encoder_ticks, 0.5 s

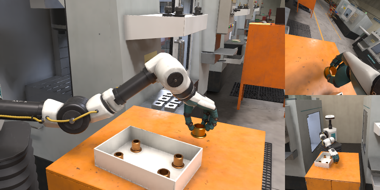R joints 79 18 47 19 -87 -14, 695 -386 90, 7 6 -100, 100 6 7, 31, tips 16 27 124, 21 72 125, 4 74 125, -12 66 122, -27 68 110. Torso joints 380. Camera 288 -1018 452, 31 89 -34, 95 -33 1
2952,2253,2585,2262,1058,1894,31,16,27,124,21,72,125,4,74,125,-12,66,122,-27,68,110,380

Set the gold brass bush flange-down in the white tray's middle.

2879,2429,2817,2537,839,1801,16,17,43,119,20,61,123,4,66,123,-12,66,122,-27,68,110,380
